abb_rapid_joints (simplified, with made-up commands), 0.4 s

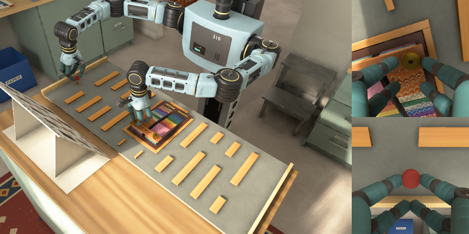R joints 100 65 -102 80 90 -90 14, 514 -446 78, 0 -8 -100, 100 1 0, 18, tips 18 -16 131, 19 18 131, -19 6 127, -19 -7 127. L joints 91 3 -90 67 -90 90 -43, 507 -41 69, 0 0 -100, -30 -95 0, 27, tips 19 21 131, 19 -22 131, -19 -21 131, -19 21 131. Torso joints 656. Base. Camera 1045 509 862, -58 -40 -71, -62 78 6
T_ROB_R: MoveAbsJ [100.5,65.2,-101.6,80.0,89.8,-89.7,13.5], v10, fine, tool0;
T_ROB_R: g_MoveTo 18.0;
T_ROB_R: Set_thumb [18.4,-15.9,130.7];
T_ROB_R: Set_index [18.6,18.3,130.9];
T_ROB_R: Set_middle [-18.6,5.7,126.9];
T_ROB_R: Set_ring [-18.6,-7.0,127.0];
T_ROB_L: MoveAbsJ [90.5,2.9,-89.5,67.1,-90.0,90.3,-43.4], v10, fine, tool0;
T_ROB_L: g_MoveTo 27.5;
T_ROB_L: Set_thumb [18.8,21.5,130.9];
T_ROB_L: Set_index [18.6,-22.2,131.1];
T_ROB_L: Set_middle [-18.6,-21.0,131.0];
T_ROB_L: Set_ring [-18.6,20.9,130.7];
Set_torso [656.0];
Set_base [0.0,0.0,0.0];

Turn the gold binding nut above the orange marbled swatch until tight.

T_ROB_R: MoveAbsJ [100.5,65.2,-101.6,79.9,89.9,-89.8,13.5], v10, fine, tool0;
T_ROB_R: g_MoveTo 3.5;
T_ROB_R: Set_thumb [18.4,-5.2,126.9];
T_ROB_R: Set_index [18.6,0.8,123.8];
T_ROB_R: Set_middle [-18.6,1.4,125.2];
T_ROB_R: Set_ring [-18.6,-3.2,125.1];
T_ROB_L: MoveAbsJ [90.6,-2.2,-89.6,60.3,-89.8,90.5,14.7], v80, fine, tool0;
T_ROB_L: Set_thumb [18.8,21.3,130.8];
T_ROB_L: Set_index [18.6,-22.3,131.0];
T_ROB_L: Set_middle [-18.6,-21.9,131.0];
T_ROB_L: Set_ring [-18.6,21.0,130.9];
